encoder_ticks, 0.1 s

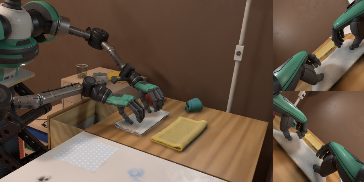R joints 57 31 -66 101 -9 -59 71, 635 -45 207, 50 5 -86, 86 8 50, 27, tips 15 26 124, 21 68 125, 4 68 125, -12 69 122, -27 71 109. L joints 82 44 -92 89 10 -17 70, 675 82 207, 43 -25 -87, -74 45 -50, 26, tips 16 -27 124, 21 -68 125, 4 -69 125, -12 -69 121, -28 -71 109. Torso joints 167. Base. Camera 873 -1017 670, -23 92 -33, 96 26 7
2693,2406,1294,3194,1940,1377,2861,27,15,26,124,21,68,125,4,68,125,-12,69,122,-27,71,109,2982,2547,1003,3062,2166,1849,2840,26,16,-27,124,21,-68,125,4,-69,125,-12,-69,121,-28,-71,109,167,0,0,2048

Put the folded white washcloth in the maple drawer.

2686,2407,1290,3205,1933,1367,2866,32,15,20,125,21,68,125,4,68,125,-12,69,121,-27,71,109,2969,2562,1010,3082,2159,1844,2839,32,16,-21,125,21,-68,125,4,-69,125,-12,-69,121,-28,-71,109,168,0,0,2048
